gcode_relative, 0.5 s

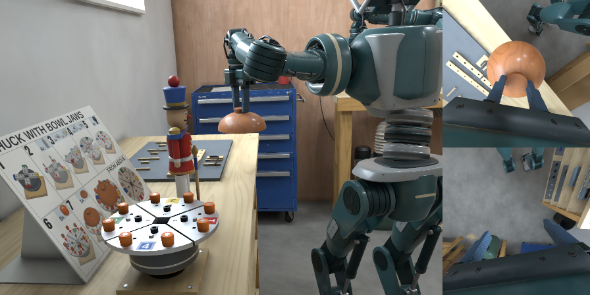R 404 -109 282, 0 0 -100, 0 100 0, 110. L 145 450 209, -1 0 -100, -96 -29 1, 43. Base. Camera -1001 749 403, 95 -19 -26, -21 -98 -6

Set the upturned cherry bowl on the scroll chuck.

T2 G91 G1 X0.0 Y0.0 Z0.0 A0.0 B0.0 C0.0 S32.7
M100 (base) -123.2 15.1 14.8
